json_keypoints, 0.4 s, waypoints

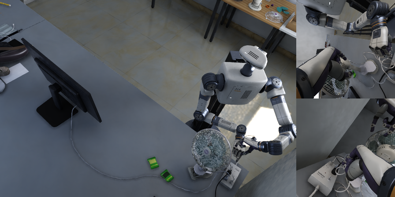R 491 1 125, 67 -25 -69, 65 -25 72, 0, tips 21 45 80, 17 48 124, 6 43 74, -10 40 67, -22 39 60. L 503 -66 326, 19 -49 -85, 94 34 1, 29, tips 15 -16 124, 15 -77 125, 7 -44 74, -10 -40 66, -22 -39 60. Base. Camera 1133 -794 1688, -59 9 -80, 2 100 10
{"right": {"points": [410.1, 31.0, 208.4, 484.5, 3.5, 117.8, 497.4, -1.6, 132.2], "thumb": [20.9, 44.5, 80.4], "index": [17.4, 47.5, 124.5], "middle": [5.9, 43.5, 74.2], "ring": [-9.8, 39.9, 66.5], "little": [-21.9, 38.7, 59.6]}, "left": {"points": [480.8, -7.9, 428.8, 526.4, -57.9, 326.8, 480.1, -74.7, 326.2], "thumb": [15.4, -16.2, 124.4], "index": [15.3, -77.3, 125.4], "middle": [6.6, -43.8, 74.1], "ring": [-10.1, -40.0, 66.2], "little": [-21.6, -38.8, 59.6]}, "base": [0.0, 0.0, 0.000]}

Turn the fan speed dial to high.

{"right": {"points": [411.1, 39.6, 199.1, 482.7, 11.5, 106.5, 495.9, 6.2, 120.5], "thumb": [21.6, 44.6, 80.4], "index": [17.6, 47.9, 124.3], "middle": [6.3, 43.6, 74.4], "ring": [-9.8, 39.9, 66.4], "little": [-21.8, 38.7, 59.5]}, "left": {"points": [435.9, -34.8, 458.3, 483.7, -106.3, 371.0, 436.2, -105.3, 358.1], "thumb": [15.3, -16.4, 124.4], "index": [15.5, -77.6, 125.2], "middle": [6.6, -43.7, 73.6], "ring": [-10.2, -39.7, 65.6], "little": [-21.4, -38.7, 59.6]}}
